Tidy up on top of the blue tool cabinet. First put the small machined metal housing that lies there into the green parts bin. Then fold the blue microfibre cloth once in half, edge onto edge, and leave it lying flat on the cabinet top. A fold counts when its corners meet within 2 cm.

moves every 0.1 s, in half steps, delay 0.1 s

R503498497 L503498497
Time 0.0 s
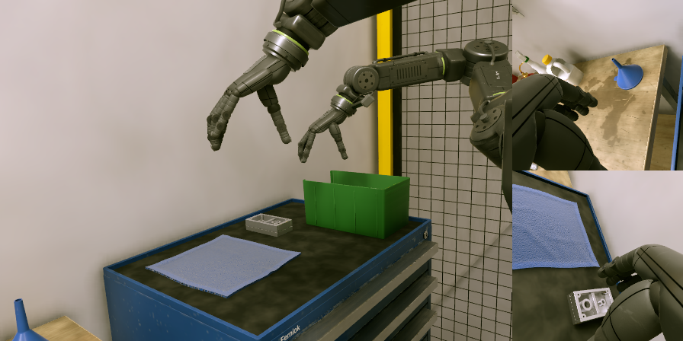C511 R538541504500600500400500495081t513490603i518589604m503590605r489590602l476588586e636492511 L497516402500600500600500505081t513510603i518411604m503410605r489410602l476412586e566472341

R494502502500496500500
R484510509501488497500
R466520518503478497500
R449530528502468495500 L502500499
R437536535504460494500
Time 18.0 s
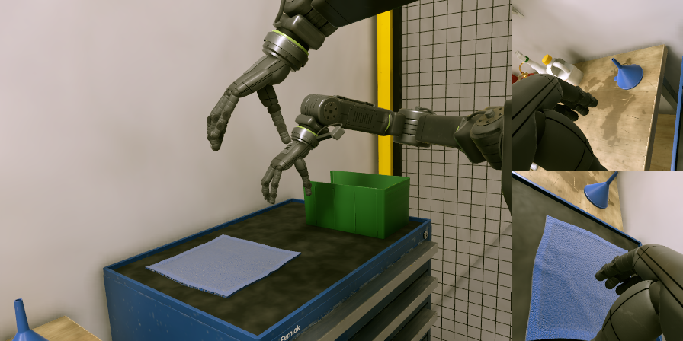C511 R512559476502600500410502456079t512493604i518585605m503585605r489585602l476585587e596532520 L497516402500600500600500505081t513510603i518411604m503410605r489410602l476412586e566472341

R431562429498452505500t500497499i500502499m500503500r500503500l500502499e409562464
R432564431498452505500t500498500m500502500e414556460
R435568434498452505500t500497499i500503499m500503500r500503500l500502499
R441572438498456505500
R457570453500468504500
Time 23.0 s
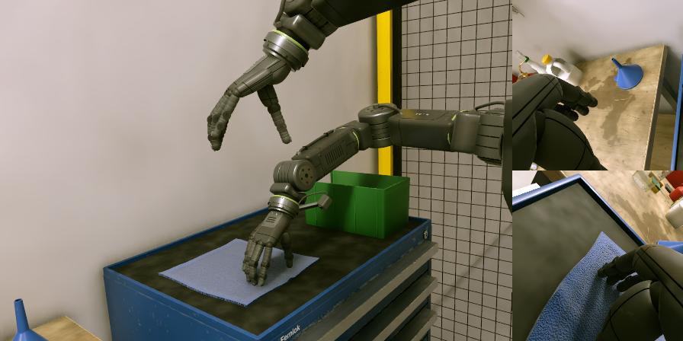C511 R504585449499600499436498423081t514491603i518589604m504590605r489590602l476588586e575524512 L497516402500600500600500505081t513510603i518411604m503410605r489410602l476412586e566472341

R504464498t499499500e499484498
hold
hold
hold
hold
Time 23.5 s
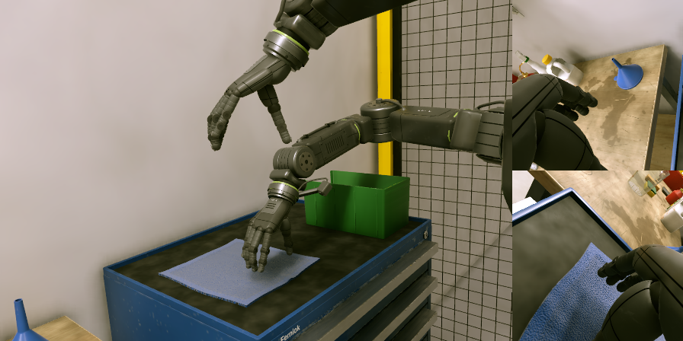C511 R504581449499600499436498423081t513490603i518589604m504590605r489590602l476588586e576522512 L497516402500600500600500505081t513510603i518411604m503410605r489410602l476412586e566472341

hold
hold
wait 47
R507498501500494500500t500501501i500498501m500498500r500498500l500499501 L500518506t500499500i500501500r500503500l500502501
R512498508500486500500t500504502m500497500r500497500l500498501 L499538518t500491502i500505501m500503500r500506500l500504502
R518498518500476500500t500507502i500499500m500499500r500496500l500497502 L495568535500498500500t500499501i500501501m500502500r500502500l500501500e480522536
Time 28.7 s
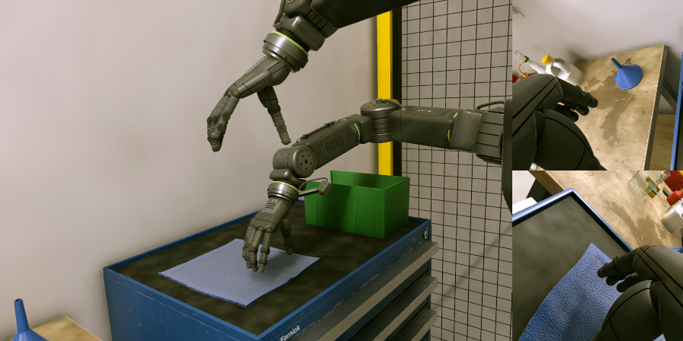C511 R504581450499600499438498421081t513491604i518588605m504588605r489588602l476587587e576523513 L497519403500600500600500505081t513508604i518413605m503411605r490413602l476414587e565473342

R523496525500468500500t500515502i500496501m500498500r500496500l500497502 L493590546t500495501i500505501m500507500r500505500l500503502e470536543
R528496530500462500500t500503500i500495500m500495500l500499501 L490606554501498502500t500492500i500510500m500511500r500509500l500506503e453558543
R530496531500460500500t500502499i500494500r500496500l501497502 L492614558501498502500t500488500i500513500m500512500r500512500e439580536
R530496531500458500500t500502499i500495500m500494500r500496500l501496502 L492616558501498502500t500490500i500511500m500512500r500512500l501507503e434598534
R530496531500458500500t500505499i500494500m500494500r500494500l500494503 L491616556501496502500t500490500i500510500m500512500r500511500l500509502e436610538
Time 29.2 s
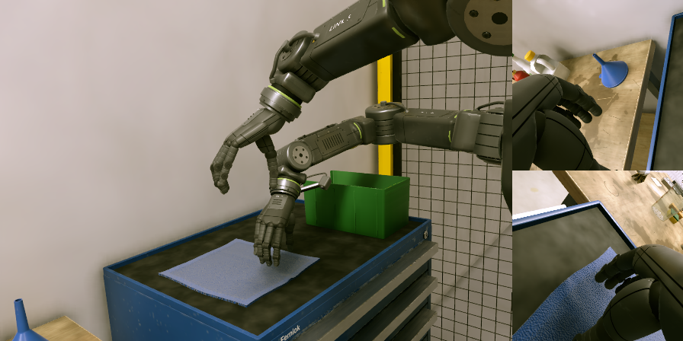C511 R509581456499600498460498408068t513500606i518580605m504582605r490582602l477582589e580524515 L494539414500600499600500506056t513495605i518427605m503426605r490426602l477421590e556484349

R531496533500456500500t500500499i500494500m500494500l500497501 L491618556t500495500i500505500m500505500r500505500l500509501e443620541
R531496533500456500500t500503500i500495500m500495500r500494500l500496502 L491618556t500496500i500504500m500505500r500504500e451628544
R531496533500458500500t500504500i500494500m499495500l500496501 L491618556501498502500t500497500i500502500l500503500e461634547
R529496533500458500500t500507500i500494500m499493500r500494500l500492501 L493616555t500493499i500504499l500502500e473636548
R530496531500460500500t500509500i500495500m500495500 L492614549502496504500t500499500i500501500e484632550
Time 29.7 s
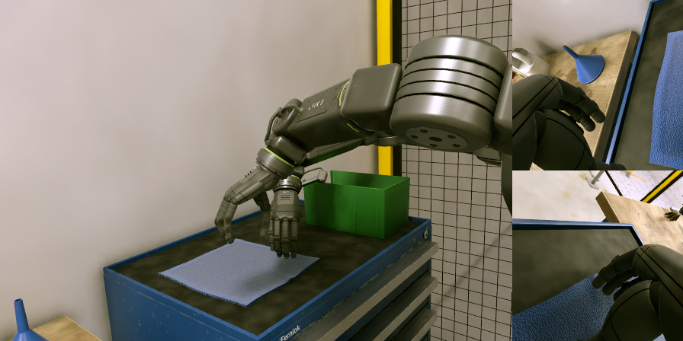C511 R515580463499600498489498401053t513506605i518571605m503573605r490574602l477573592e582526516 L491563426500600499600501508040t513487605i518435605m503434605r490434602l477431592e546509358

R527500528500462500500t500503500i500495500m500495500r500496500l500495500 L494610542t499500500e496622547
R522502521502470499500t500503500m500495500r500495500l500497500 L496592528t500501500e501598539
R517506515502478499500t500502500i500498500m500499500r500495500 L500570515
R511506506t500515498i500493500m500497500 L502542506
Rt499500500i500499500m500499500
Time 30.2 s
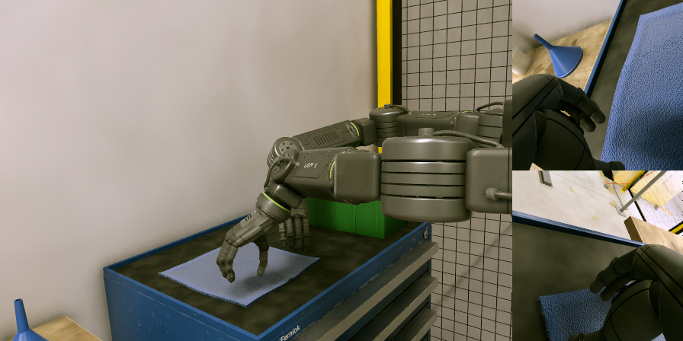C511 R519581468500600498509498400039t513515605i518565605m503568605r490567602l477568592e582526516 L490581432498600500600502510040t513487604i518434605m503434605r490434602l477432592e546527364

Rt500510498i500494499m500495499
R502498499t500495500i500503500m500499500
Rt500496500
hold
hold
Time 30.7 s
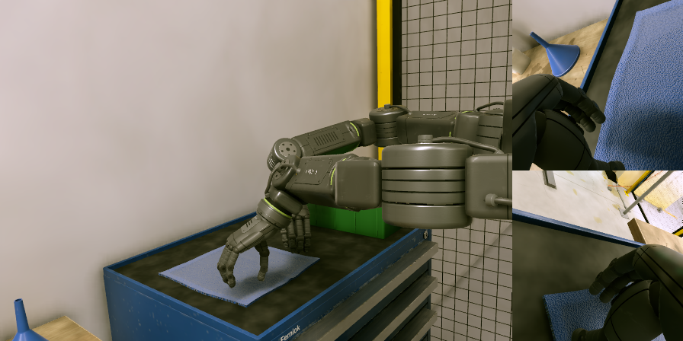C511 R519581468500600498510498400039t513514604i518565605m503565605r490566602l477568592e582526516 L490582432498600500600502509040t513487604i518434605m503434605r490434602l477432592e546528364

hold
L504496494
hold
hold
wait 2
R503516497 L503516497
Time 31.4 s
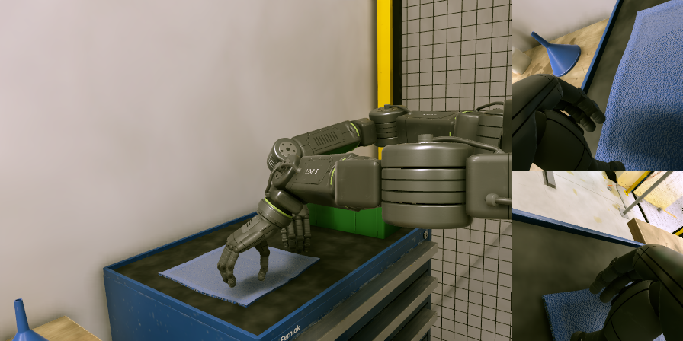C511 R519581468500600498509498400039t512514604i518566605m503565605r490566602l477568592e582526516 L490582431498600500600502509040t513487604i518434605m503434605r490434602l477432592e546527364

R503534492 L503532497
R503544492 L503544497e503538507
R502540495 L504540498e504542505
R500526496 L504528500
R499514492 L508514503
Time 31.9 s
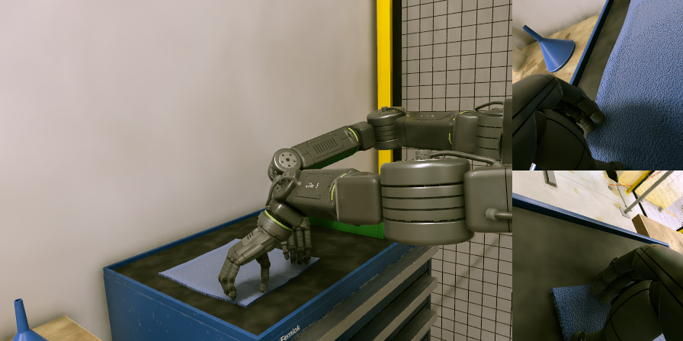C511 R519588467500600498509498400039t513513604i518565605m503565605r490566602l477568592e581528515 L490588431498600500600502509039t512486604i518434605m503434605r490434602l477432592e546533364

R495506487 L515506509
R489506483 L514506514
L512506512t501503501
Rt499503500i500498500m500498500r500497500l500497500 Lt501499501i500503500m500503500r500503500l500504500
Rt499506500i500495500m500496500r500495500l500495500 Lt501496500i500505500m500505500r500505500l500506500
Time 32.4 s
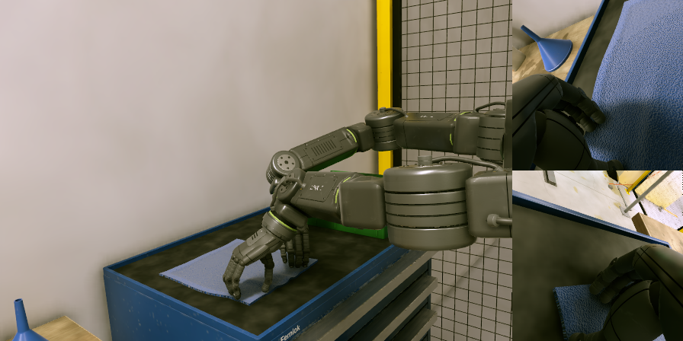C511 R517588465500600498509498400040t513512604i518565605m503564605r490566602l477567592e579528514 L492588433498600500600502509037t511484604i517435605m503435605r490434602l477433592e546534366

Rr500495500l500495500 Li500505500r500505500l500506500
R499506498i500495500m500496500r500494500l500495500 Lt502496500i500505500m500505500r500505500l500505500
Rt500504500i500495500m500496501r500494500l500495500 Li500505500m500505500r500505500l500505500
Rt500504500m500496501r500494500l500495500 Lt502497500i500505500r500505500l500505500
Rt500505500i500495500m500496500r500494500l500495500 Lt502496500i500506500m500504500r500505500l500505500
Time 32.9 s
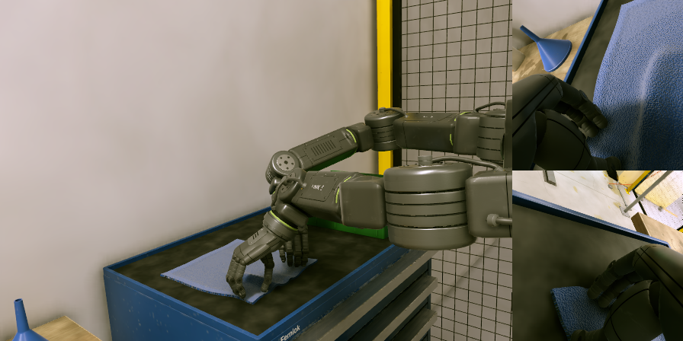C511 R517588465499600498509498400029t513516604i518557605m503558605r490556603l477558592e579528514 L492588434498600500600502509026t511481604i517442606m503443605r490443602l477443592e547534366

Ri500495500m500495500r500494500l500495500 Li500506500m500504500r500505500l500505500
Rt500505500i500495500m500495500r500494500l500495500 Lt501496500i500506499m500504500r500505500l500505500
Rt500505500i500495500m500496500r500494500l500495500 Lt501496500i500506499m500504500r500505500l500505500
Rt500506500i500495500m500496500r500494500l500495500 Lt501496500i500505500m500504500r500505500l500505500
Rt500506500i500495500m500496500r500494500l500495500 Lt501495500i500504500m500504500r500505500l500505500
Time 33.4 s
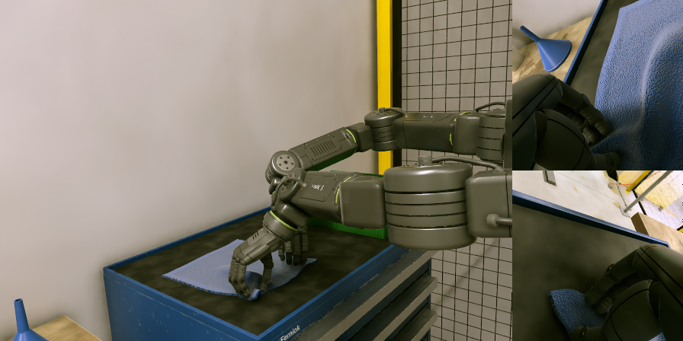C511 R517588465499600498509498400020t512519605i518551605m503551605r490547603l476551592e579528514 L493588434498600500600502509016t512478604i517449605m503449605r490450602l476450592e547534366

Rt500507500i500495500m500496501r500494499l501495500 Lt501495500i500504500m500504500r500506500l501505500
Rt500507500i500495500m500496501r500494499l501495500 Lt501495500i500505500m500504501r500506500l501505500
R502506499t500507500i500494500m500495500r500495500l500495500 L501506497t500495500i500505500m500504501r500506500l500505500
Rt501507500i500494500m500495500l500495500 Lt500495500i500505500m500504500r500506500l500505500
Rt501508500i500494499m500495500l500495500 Lt500494500i500506499m500505500l500504500
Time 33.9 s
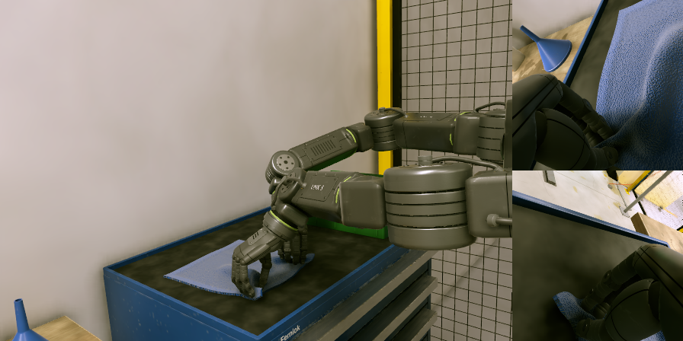C511 R517588465499600498509498400005t512526605i518544606m503545605r489539603l476543592e579528514 L493588434498600500600502509006t512473605i517455606m503455605r489459603l476458592e546534366

Rt501508499i500494498m500495500 Lt500498500i500506499m500505500
Rt501504499m500494500 Li500506498m500505500
Rt501513496i499493497m500497498 Lt500494499i500503499m500501499
Rt503528489i497486494m501494496 Lt502479493i499509496m500504497
Rt505540479i496480489m501491494 Lt504466485i498516493m501507496
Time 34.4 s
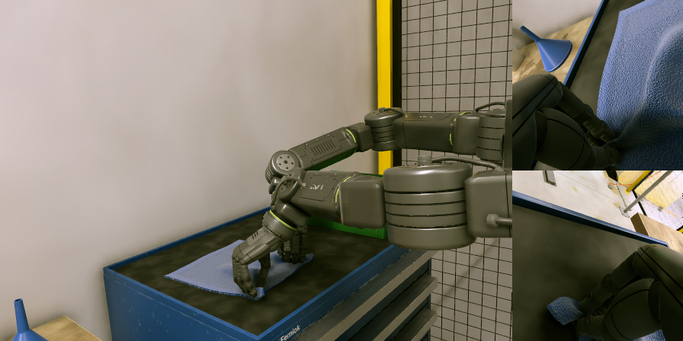C511 R517588465499600498509498400001t512528605i519541605m503542605r490538603l477540592e579528514 L492588434498600500600502509003t513473605i518458605m503458605r490461603l477460592e546534366

Rt506541477i496478488m501489494 Lt506459477i497521489m501511494
hold
Li497522488
Lt505460477
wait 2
R511486489 L509486490
R522462480 L520462481
